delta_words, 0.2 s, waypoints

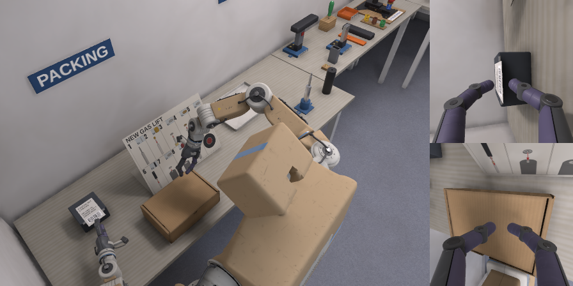R -168 1126 850, -32 91 -25, 65 40 65, 16, tips 0 -16 146, 0 17 147. L -500 1195 652, -41 17 89, 12 98 -13, 21, tips 0 19 146, 0 -19 146. Base. Camera 1276, -3 74 67, 100 4 0

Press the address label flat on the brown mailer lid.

R left 1 away 1 open 1t500499500i500500500 L open 1i500499500 B500500500
